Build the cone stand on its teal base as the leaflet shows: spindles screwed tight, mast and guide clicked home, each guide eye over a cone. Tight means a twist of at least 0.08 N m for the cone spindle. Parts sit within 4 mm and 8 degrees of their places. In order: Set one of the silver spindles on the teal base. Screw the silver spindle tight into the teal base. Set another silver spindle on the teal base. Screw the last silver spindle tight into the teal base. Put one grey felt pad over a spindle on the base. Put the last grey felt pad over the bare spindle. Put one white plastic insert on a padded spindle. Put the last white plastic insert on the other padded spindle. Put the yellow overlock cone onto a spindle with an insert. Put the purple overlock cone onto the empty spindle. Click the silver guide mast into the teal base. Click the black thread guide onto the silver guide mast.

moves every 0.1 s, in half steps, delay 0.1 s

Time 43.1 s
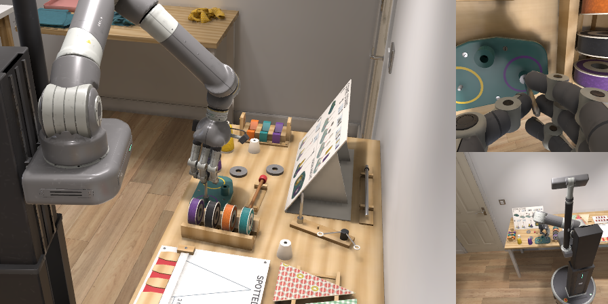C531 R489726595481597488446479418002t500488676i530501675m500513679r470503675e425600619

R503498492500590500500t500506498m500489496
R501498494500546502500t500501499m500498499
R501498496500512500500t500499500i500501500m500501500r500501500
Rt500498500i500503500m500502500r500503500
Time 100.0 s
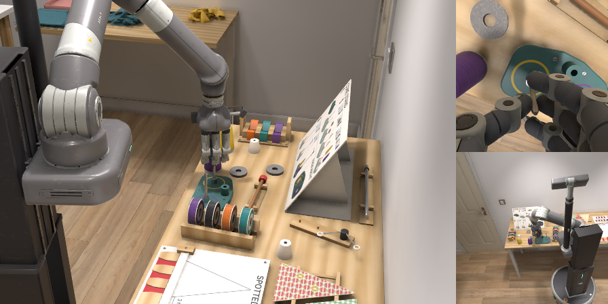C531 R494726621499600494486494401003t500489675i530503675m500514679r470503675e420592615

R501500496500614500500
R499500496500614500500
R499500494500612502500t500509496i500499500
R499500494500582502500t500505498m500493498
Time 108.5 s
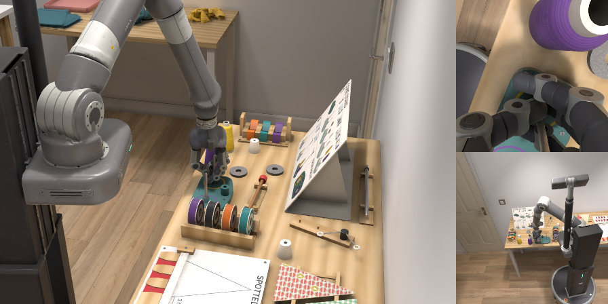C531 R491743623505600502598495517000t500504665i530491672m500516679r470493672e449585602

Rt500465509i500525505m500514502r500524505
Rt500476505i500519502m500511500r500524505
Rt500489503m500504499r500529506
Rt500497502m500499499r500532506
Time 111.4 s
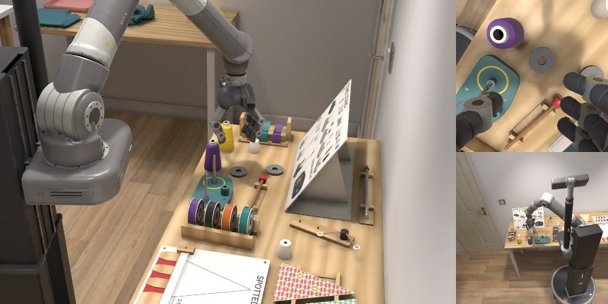C531 R513719636500600500591500542067t500454676i530544678m500544678r470544678e450581598

R516570513500494500500
R507556505
R500538502
R498524500
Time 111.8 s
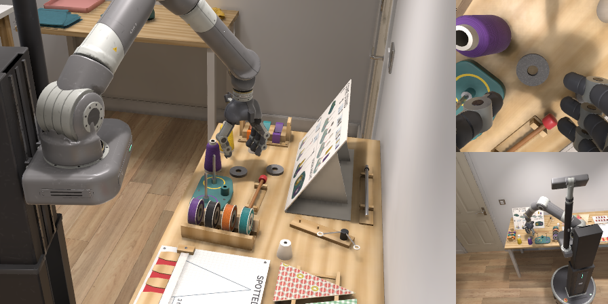C531 R515730638500600499590500544067t500454676i530544678m500544678r470544678e456590603

R500510498
hold
hold
hold
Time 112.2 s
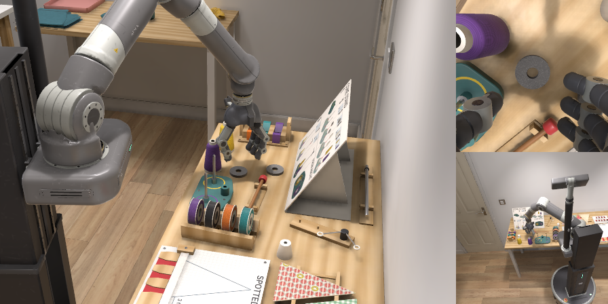C531 R515731638500600500590500544067t500454676i530544678m500544678r470544678e456590603

R494526511
R491552521
R491564517
R496560510
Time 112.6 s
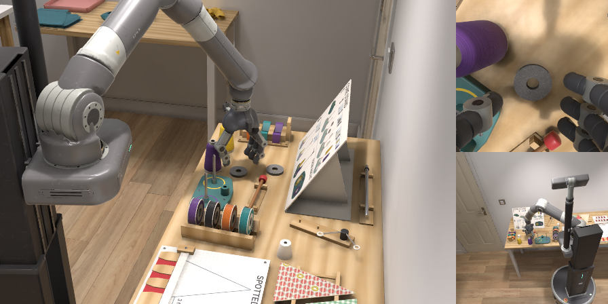C531 R514740641500600500590500544067t500454676i530544678m500544678r470544678e458597607

R500548500
R500534500
R498518500
hold
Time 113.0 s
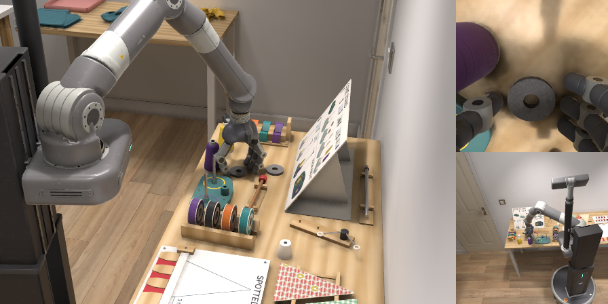C531 R514748641501600500590499543067t500454676i530544678m500544678r470544678e460602608

Rt500508500i500492500m500492500r500492500
Rt500502500i500499500m500499500r500499500
Rt500505499i500498500m500498500r500498500
Rt500507499i500498500m500498500r500497500
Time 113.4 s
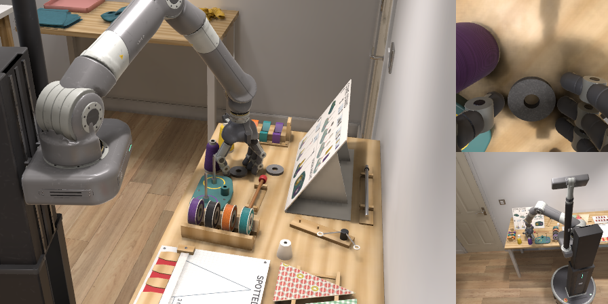C531 R514748641500600500590500543062t500456676i530541678m500541678r470542678e460602608

hold
Rt500506500i500497500r500496500
Rt500505500i500497500m500497500r500496500
Rt500505500i500497500m500497500r500496500
Ri500497500m500496500r500496500
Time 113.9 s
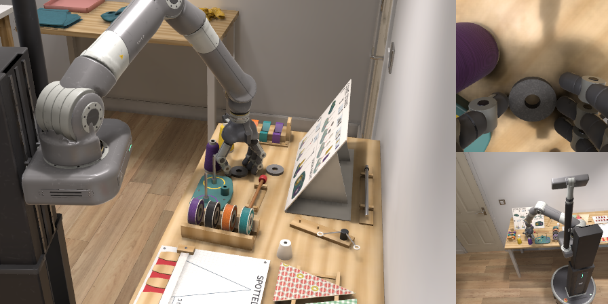C531 R514748641501600500590499544053t500462675i530537678m500538678r470538678e460602608

R498504498i500497500
R498500498
R498486498
R498466498t500504500i500498500m500495500r500497500
R498440498
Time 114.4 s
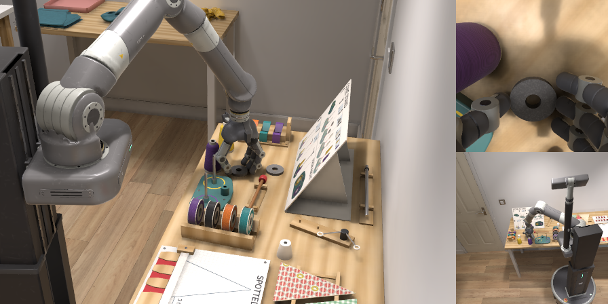C531 R513744641500600500590500543052t500463676i530535678m500538678r470535678e459599607

R496418497500498500500i500498500e471446481
R491404493t500504499i500498500m500494499r500498500e463436476
R486398486t500504499i500498500e463432468
R478402474r500498500e460430459
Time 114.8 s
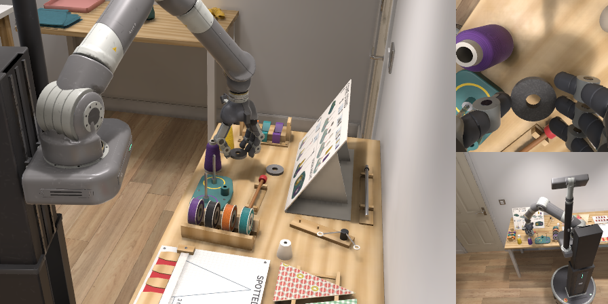C531 R511721638501600501590499544050t500464676i530533678m500538678r470533678e452585601

R467408462t500504499m500493499e455430452
R455426452500498502500i500499500
R446452443
R445484439498498502500m500494499
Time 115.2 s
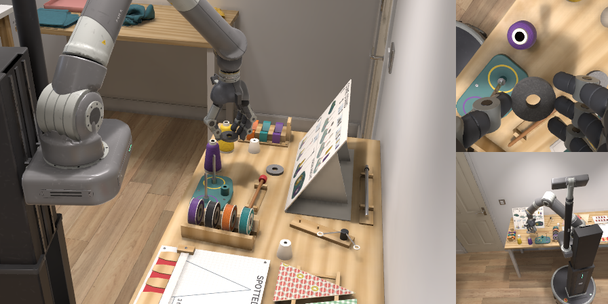C531 R502708629501600501589499545049t500465676i530532678m500537678r470532678e442570590

R448514445m500495499
R460530459498498500500t500503500
R477534476t500502500i500501500r500501500
R492526489m500496499
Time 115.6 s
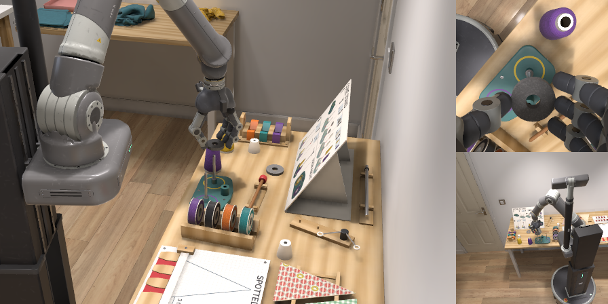C531 R493714620501600500589499546049t500464676i530532678m500536678r470532678e440567586

hold
R498502500t500501500
hold
Rt500502500
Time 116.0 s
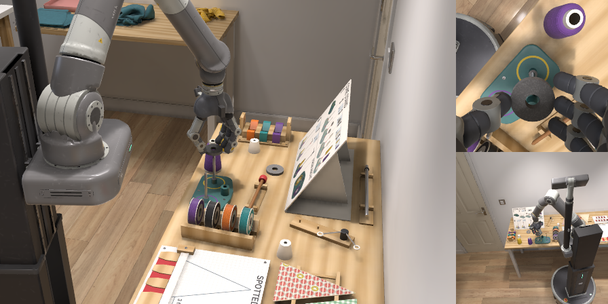C531 R493714619501600500589499546049t500464676i530532678m500536678r470532678e441568587

R502510500m500497500
R502528500
R502544500
R502554500
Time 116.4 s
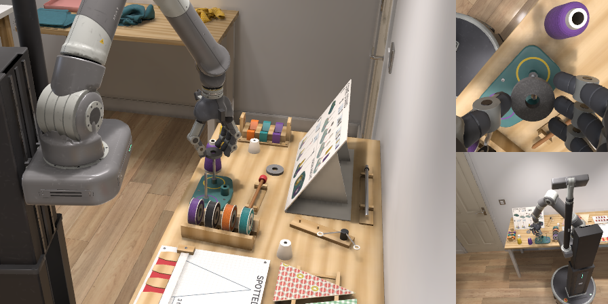C531 R494722620500600500589500546049t500464676i530532678m500536678r470532678e443571590

R500560500t500501499r500501500
R500566498i500501500
R500562500
R500548500e523532522
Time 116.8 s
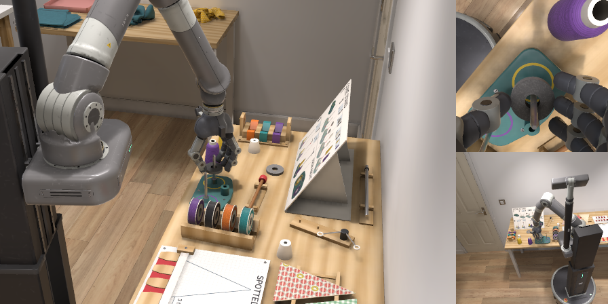C531 R494735620500600500589500546049t500463676i530533678m500536678r470533678e450579596

R500530500t500503500
R500512500
hold
R500498498
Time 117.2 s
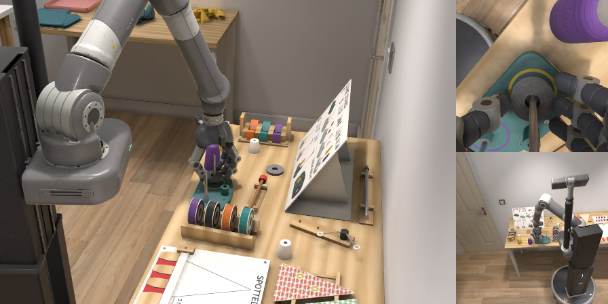C531 R494738620501600500589499546049t500464676i530533678m500536679r470533678e452582598

Ri500499500
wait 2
R500502498
R502506498
R502506500
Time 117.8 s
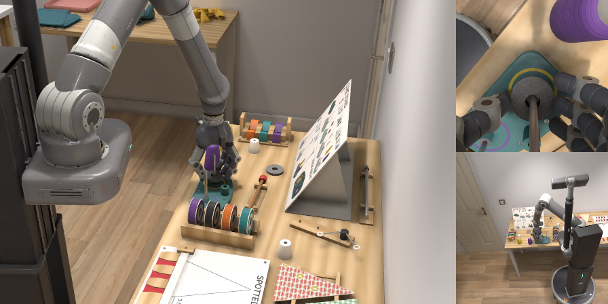C531 R494739619501600500589499546049t500464676i530532678m500536679r470533678e453582598

R502504500t500502499i500501500
R500504500
R498502500
R498502500t500502500
